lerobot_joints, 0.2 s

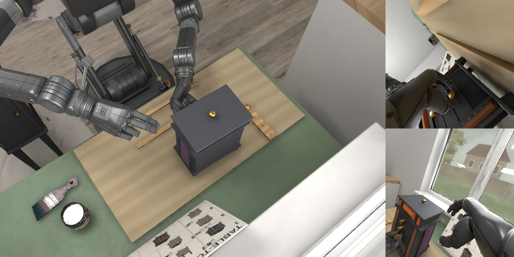R joints 97 58 -85 94 94 -26 17, 619 -190 1088, 35 50 -79, 79 29 53, 60, tips 15 9 125, 24 84 125, 7 84 126, -10 40 66, -22 39 59. L joints 30 11 -38 96 14 -25 -88, 608 -13 896, 100 1 1, -1 98 18, 14, tips 15 -31 125, 24 -62 125, 7 -59 126, -10 -40 66, -21 -39 59. Torso joints 255. Base. Camera 1002 -327 1887, -34 26 -90, 59 80 1
{"right_j1.pos": 97.3, "right_j2.pos": 58.0, "right_j3.pos": -85.1, "right_j4.pos": 94.4, "right_j5.pos": 93.6, "right_j6.pos": -25.7, "right_j7.pos": 16.5, "right_grip.pos": 63, "right_thumb_x.pos": 14.5, "right_thumb_y.pos": 9.0, "right_thumb_z.pos": 124.7, "right_index_x.pos": 23.7, "right_index_y.pos": 84.4, "right_index_z.pos": 125.5, "right_middle_x.pos": 6.8, "right_middle_y.pos": 83.9, "right_middle_z.pos": 125.6, "right_ring_x.pos": -9.7, "right_ring_y.pos": 40.4, "right_ring_z.pos": 66.0, "right_little_x.pos": -21.7, "right_little_y.pos": 39.3, "right_little_z.pos": 59.3, "left_j1.pos": 29.7, "left_j2.pos": 10.5, "left_j3.pos": -37.7, "left_j4.pos": 95.9, "left_j5.pos": 13.6, "left_j6.pos": -25.3, "left_j7.pos": -87.8, "left_grip.pos": 15, "left_thumb_x.pos": 15.1, "left_thumb_y.pos": -31.0, "left_thumb_z.pos": 124.7, "left_index_x.pos": 23.7, "left_index_y.pos": -61.9, "left_index_z.pos": 125.4, "left_middle_x.pos": 6.5, "left_middle_y.pos": -58.6, "left_middle_z.pos": 125.6, "left_ring_x.pos": -9.6, "left_ring_y.pos": -40.4, "left_ring_z.pos": 65.8, "left_little_x.pos": -21.4, "left_little_y.pos": -39.0, "left_little_z.pos": 59.2, "t1.pos": 255.2, "forward.pos": 0.0, "left.pos": 0.0, "turn_left.pos": 0.0}

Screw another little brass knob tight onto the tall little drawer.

{"right_j1.pos": 97.3, "right_j2.pos": 58.0, "right_j3.pos": -85.1, "right_j4.pos": 94.4, "right_j5.pos": 93.5, "right_j6.pos": -25.7, "right_j7.pos": 16.5, "right_grip.pos": 63, "right_thumb_x.pos": 14.5, "right_thumb_y.pos": 9.1, "right_thumb_z.pos": 124.8, "right_index_x.pos": 23.6, "right_index_y.pos": 84.5, "right_index_z.pos": 125.5, "right_middle_x.pos": 6.8, "right_middle_y.pos": 84.0, "right_middle_z.pos": 125.6, "right_ring_x.pos": -9.7, "right_ring_y.pos": 40.4, "right_ring_z.pos": 66.1, "right_little_x.pos": -21.5, "right_little_y.pos": 39.2, "right_little_z.pos": 58.8, "left_j1.pos": 29.6, "left_j2.pos": 10.5, "left_j3.pos": -37.7, "left_j4.pos": 95.9, "left_j5.pos": 13.6, "left_j6.pos": -25.4, "left_j7.pos": -87.8, "left_grip.pos": 0, "left_thumb_x.pos": 16.1, "left_thumb_y.pos": -43.0, "left_thumb_z.pos": 121.7, "left_index_x.pos": 22.7, "left_index_y.pos": -56.3, "left_index_z.pos": 124.4, "left_middle_x.pos": 6.5, "left_middle_y.pos": -57.1, "left_middle_z.pos": 124.6, "left_ring_x.pos": -9.6, "left_ring_y.pos": -40.4, "left_ring_z.pos": 62.8, "left_little_x.pos": -20.4, "left_little_y.pos": -39.0, "left_little_z.pos": 56.2, "t1.pos": 255.2, "forward.pos": 0.2, "left.pos": 0.1, "turn_left.pos": 0.0}
